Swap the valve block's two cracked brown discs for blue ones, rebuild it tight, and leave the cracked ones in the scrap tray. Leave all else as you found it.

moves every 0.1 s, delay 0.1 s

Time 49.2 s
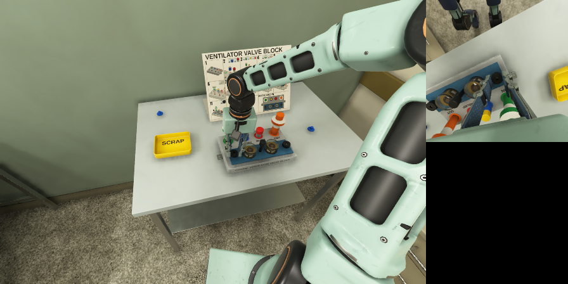C549 R520638356500600500403500475027e567520298

R500500501500482500500e515510506
R500499501500494500500
R500498501e507504501
R500497501e505503500
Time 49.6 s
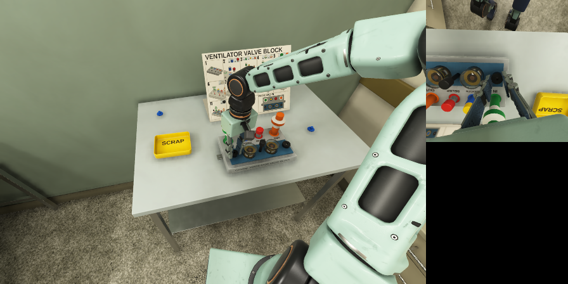C549 R520638356500600500413500450027e572524300

R501498501
R500498501
R500499501
hold
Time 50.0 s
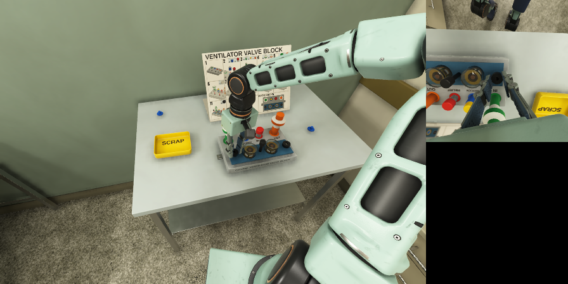C549 R520637356500600499413500450027e572524299

hold
R500495501500505500500
R499490501500512500500
R493488502501528500500
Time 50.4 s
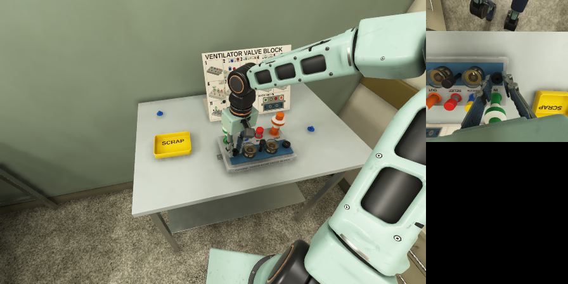C549 R520635356500600500410499457027e571523298

R486490502500543500500
R481496503500550499500
R479502504500551500500
R479506503500551500500
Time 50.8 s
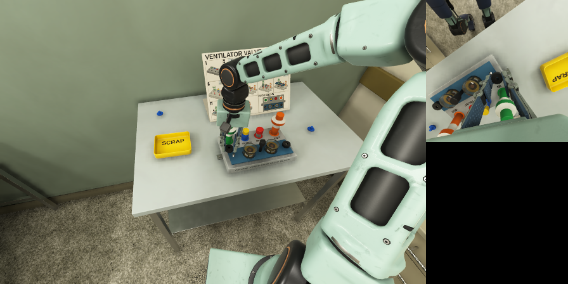C549 R513633357500600500403500525027e560518298

R479508503500551500500
R480509504500551500500
R480510504500552500500
R481511503500551500500
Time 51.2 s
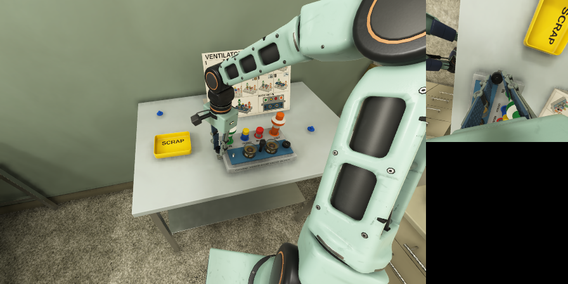C549 R504636359500600500448501585027e549518301

R481512503501551500500
R483514503501551500500
R484515502500551500500
R486517502500551500500
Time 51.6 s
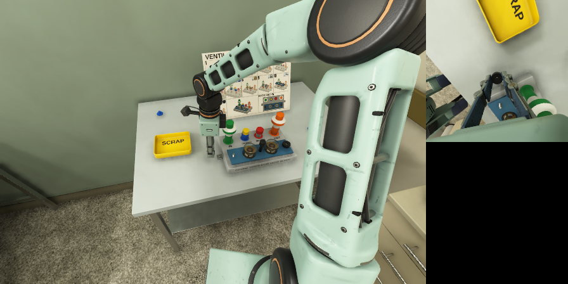C549 R496642360500600500522500598027e539519305

R490518502500549500500
R495516501501541500500
R499512500501530500500
R500507499500516500500
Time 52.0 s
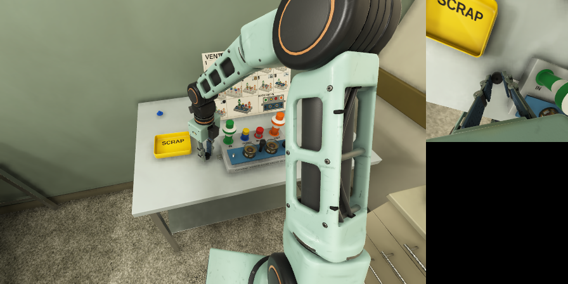C549 R494649361500600500574500567027e532521307

R500504500
hold
R500501500500500500510
hold
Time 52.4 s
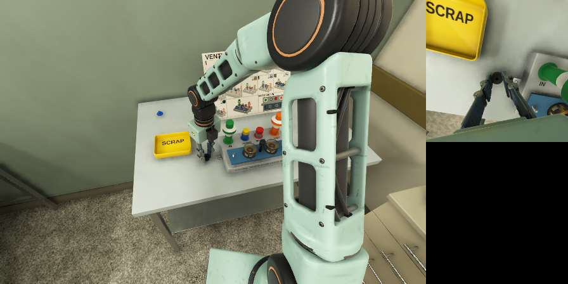C549 R494650361500600500577500564029e531522307

hold
hold
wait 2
R500495500500505500500
R502488499500512500500
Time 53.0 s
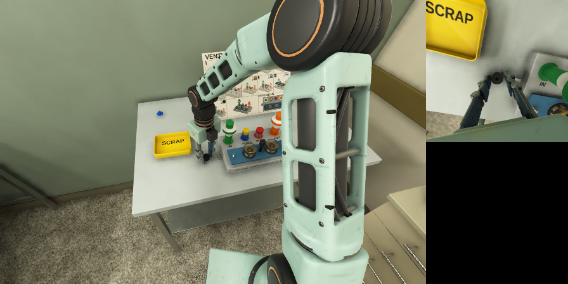C549 R494650361500600500578500563037e531521307

R509480498500528500500
R519474496500544500500
R529473495500552500500
R536474495500553500500
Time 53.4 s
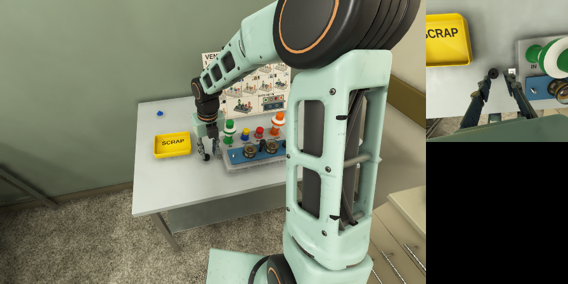C549 R499641360500600500598500519037e532515298

R540476495500554500500
R541478496500553500500
R542480498499553499500
R543482499499554499500
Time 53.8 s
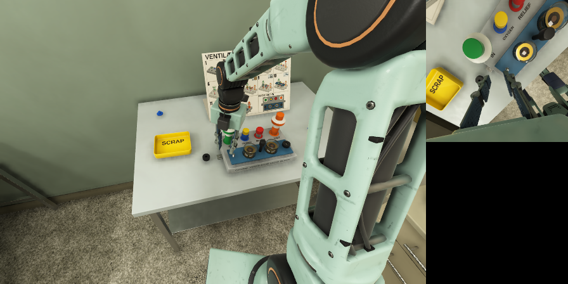C549 R516630358499600501582501442037e534510287

R544484501500554499500
R544484502500553499500
R544486504500553500500
R545488507500553500500
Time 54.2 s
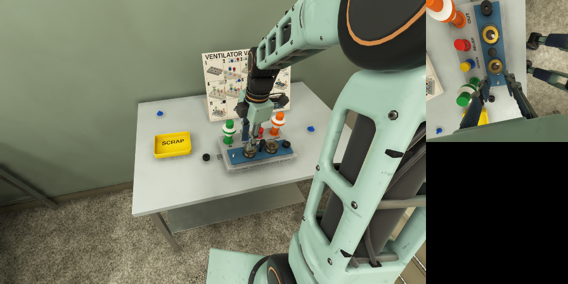C549 R535623359499600500515500401037e537508283

R546490508499554499500
R545493510499554499500e509503510
R544498511500554499500
R544503512500553499500
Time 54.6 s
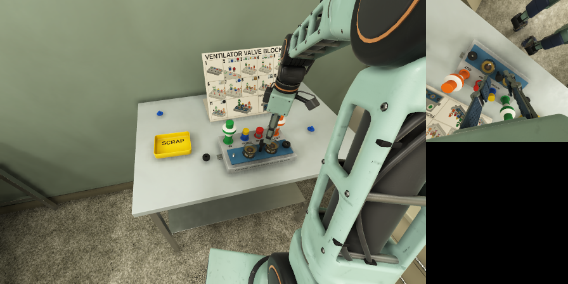C549 R555619362499600500439499421037e541510287

R538509513500553499500
R531516511500553499500
R522522508501553499500
R514526506501551499500
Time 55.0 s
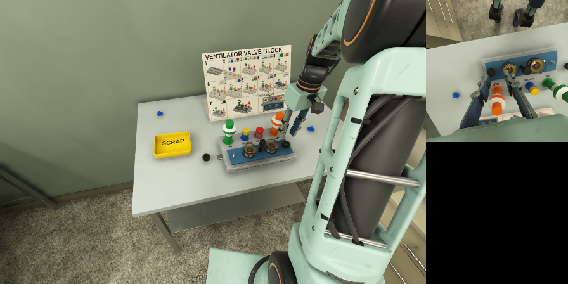C549 R571626368499600500400499498037e541515297

R506522502500538499500
R501515501500523499500e488507511
R500506500500511499500e488504506
hold
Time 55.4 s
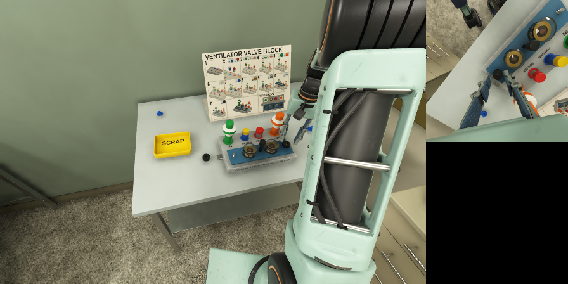C549 R573632369500600500407500537037e538518302

R500500500
hold
hold
R499505500501499500500
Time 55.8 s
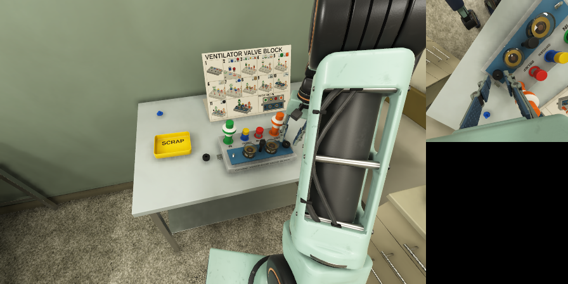C549 R573632369500600500408500538037e538518303

R499510501501498500500e497503505
R499512500500498500500e495505508
R500510500500498500500e495505507
R500507500500498500500
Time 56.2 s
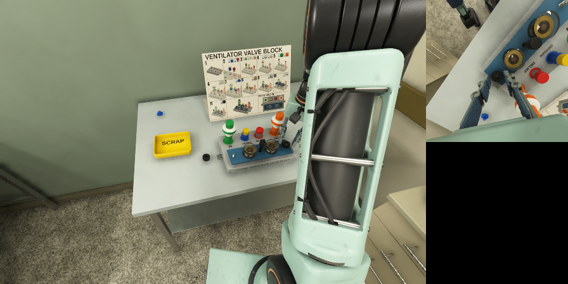C549 R572637369500600500407500536037e536520305

R500504500500498500481
hold
hold
hold
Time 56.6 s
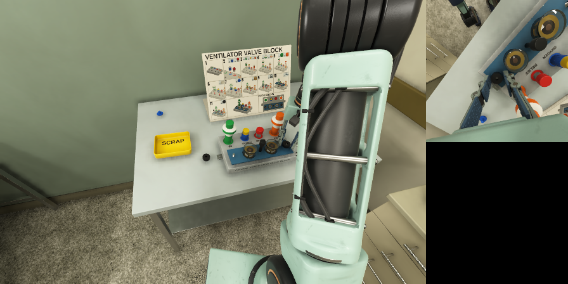C549 R572638369500600500406500534029e536520306

hold
hold
R500499500500496500500
R500499500500476500500
